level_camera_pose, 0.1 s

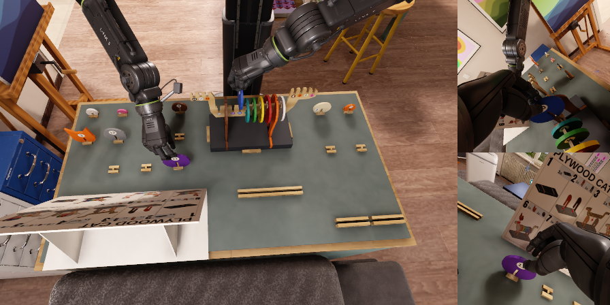R -147 595 314, 23 97 -8, 3 -9 -100, 15, tips 12 26 105, 20 53 106, 5 53 105, -8 34 55, -18 33 50. L 37 473 435, -12 99 -1, 99 12 8, 1, tips 12 -32 104, 20 -46 105, 6 -46 105, -9 -35 47, -18 -35 43. Base. Camera 710, 1 89 46, 100 -1 0
R463649329523597492503491400015t500500500i500500500m500500500r500500500l500500500 L509618359488599499599512508001t500500500i500500500m500500500r500500500l500500500 B500500500

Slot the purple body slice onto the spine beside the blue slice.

Rr500500499l500500499 L509618359489599500599511507000t501488496i498506497m499506497
